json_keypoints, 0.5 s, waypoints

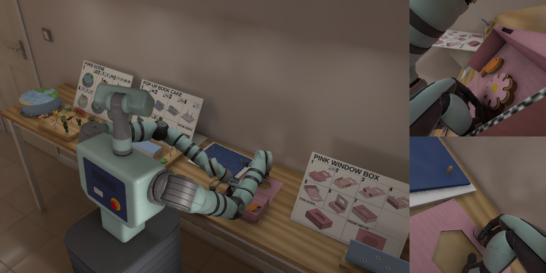R 627 -223 864, -9 -2 -100, 97 22 -9, 17, tips 14 18 90, 14 59 90, 5 37 62. L 478 -208 862, 23 -15 -96, -43 87 -24, 0, tips 14 -35 90, 16 -42 91, 5 -38 53. Base. Camera -602 -904 2043, 63 54 -56, 64 -76 -1
{"right": {"points": [638.1, -220.2, 983.3, 609.0, -226.9, 865.6, 645.1, -218.5, 862.1], "thumb": [13.7, 17.8, 90.3], "index": [14.2, 58.7, 90.4], "middle": [5.2, 36.5, 62.2]}, "left": {"points": [450.0, -190.2, 977.1, 473.4, -199.6, 859.4, 482.1, -217.0, 864.2], "thumb": [14.3, -34.6, 89.9], "index": [16.3, -41.5, 90.9], "middle": [5.4, -37.8, 52.8]}, "base": [0.0, 0.0, 0.000]}

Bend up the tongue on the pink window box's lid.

{"right": {"points": [640.6, -219.3, 979.2, 607.0, -227.5, 862.5, 645.7, -218.5, 857.7], "thumb": [13.7, 17.7, 90.4], "index": [13.0, 63.7, 93.8], "middle": [5.0, 36.6, 62.6]}, "left": {"points": [451.6, -189.7, 971.5, 475.1, -199.2, 853.8, 483.8, -216.5, 858.7], "thumb": [18.3, -52.5, 77.1], "index": [20.4, -25.2, 77.3], "middle": [5.4, -37.4, 52.9]}, "base": [0.1, 0.0, 0.000]}
